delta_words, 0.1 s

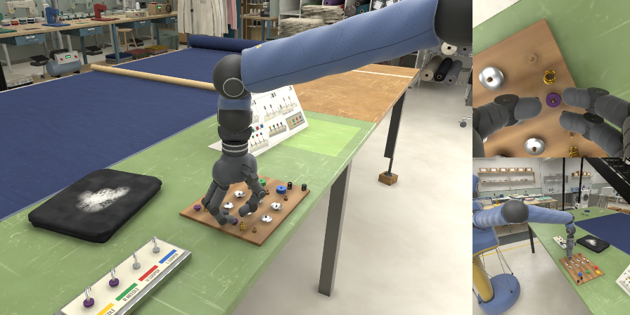R -2 541 795, 0 100 0, -88 0 -47, 20, tips 0 -22 158, 15 21 160, -15 21 160. Base. Camera 1422, 0 43 90, 100 0 0

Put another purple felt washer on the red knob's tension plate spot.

R down 2 tipaway 0t500500500i500500500m500500500 B500500500
